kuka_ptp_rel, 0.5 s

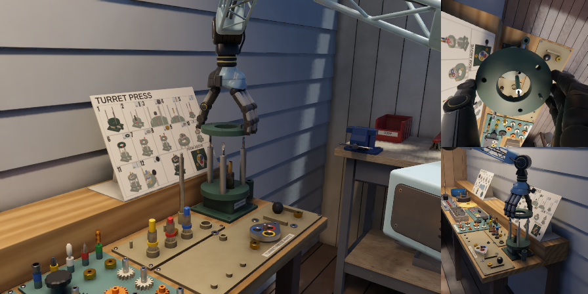R joints -25 64 -52 64 47 72 121, 914 23 274, -1 -1 -100, -79 -61 1, 152, tips 0 -90 177, 30 79 179, 0 86 179, -30 80 178. Torso joints 695. Camera -99 604 488, 85 -47 -24, -48 -88 2

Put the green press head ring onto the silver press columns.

PTP_REL {A1 0.16, A2 1.02, A3 0.89, A4 0.77, A5 0.46, A6 -1.81, A7 -0.44}
GRIP(136.8)
SET_thumb({thumb_x 0.0, thumb_y -1.4, thumb_z 0.1})
